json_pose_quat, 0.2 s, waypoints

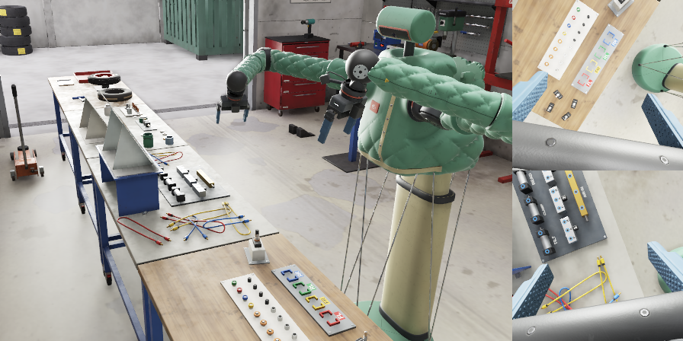R 619 -427 1224, -6 -43 -90, -99 13 0, 110. L 642 414 1423, 12 -30 -95, -93 -36 0, 110. Base. Camera 1410 1551 1866, -39 -84 -38, -91 41 2
{"right": {"position": [0.619, -0.427, 1.224], "rotation": [0.168, 0.644, -0.732, 0.147], "gripper": 0.110}, "left": {"position": [0.642, 0.414, 1.423], "rotation": [0.092, 0.815, -0.556, 0.134], "gripper": 0.110}, "base": [0.000, 0.000, 0.000]}

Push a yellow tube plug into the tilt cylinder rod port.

{"right": {"position": [0.619, -0.428, 1.224]}, "left": {"position": [0.642, 0.413, 1.423]}, "base": [0.000, -0.057, -0.001]}
